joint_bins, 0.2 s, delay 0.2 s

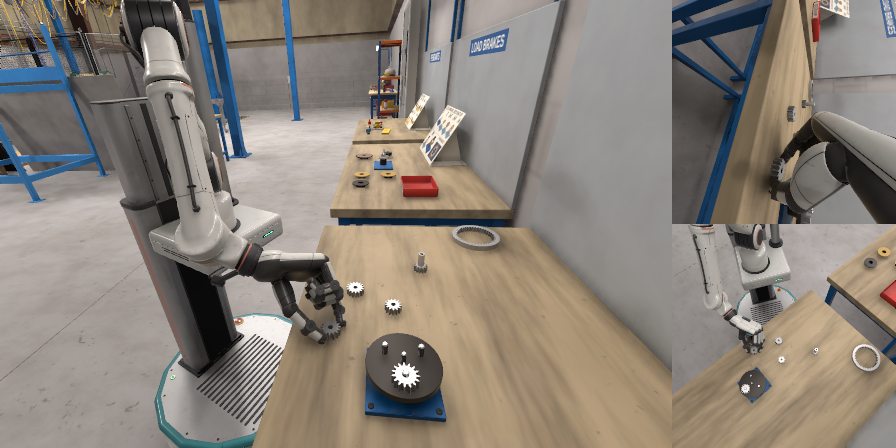R joints 34 20 134 -71 -59 -13, 568 -123 18, 71 -17 -68, 22 98 -2, 18, tips 22 38 176, 21 93 178, 9 62 98, -14 57 88, -30 57 79. Torso joints 512. Base. Camera 832 -486 470, -49 75 -45, 85 52 -5

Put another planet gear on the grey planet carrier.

128 122 125 117 126 141 6 128 129 128 128 128 128 128 128 126 127 128 126 128 128 127 128 128 128 128
